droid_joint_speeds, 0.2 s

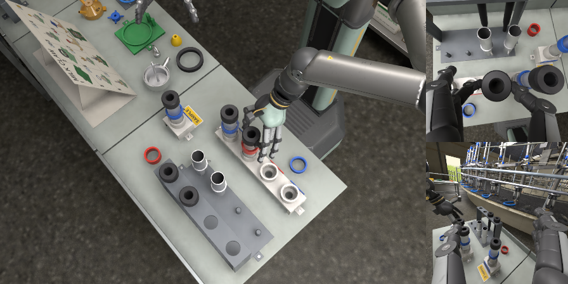R joints 5 29 22 137 -67 -2 143, 501 -150 397, 62 78 -7, 77 -60 21, 126, tips 0 -75 145, 23 74 147, 0 74 147, -23 74 147. L joints 112 50 -122 133 -58 -27 -115, 505 197 201, 49 -9 -87, -18 -98 0, 44, tips 0 31 144, 23 -78 145, 0 -31 146, -23 -78 145. Torso joints 830. Base. Camera 833 502 1256, -20 -32 -93, -76 65 -6

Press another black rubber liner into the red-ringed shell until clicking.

[-0.02, 0.00, 0.02, 0.02, 0.00, 0.01, 0.00, 0.00, 0.000, 0.000, 0.000, 0.000, 0.000, 0.000, 0.000, 0.000, 0.000, 0.000, 0.000, 0.000, 0.09, -0.09, 0.06, 0.04, -0.19, 0.08, 0.35, 0.77, 0.000, 0.021, 0.015, 0.000, 0.000, 0.000, 0.000, -0.025, 0.025, 0.000, 0.000, 0.000, 0.003, 0.000, 0.000, 0.00]
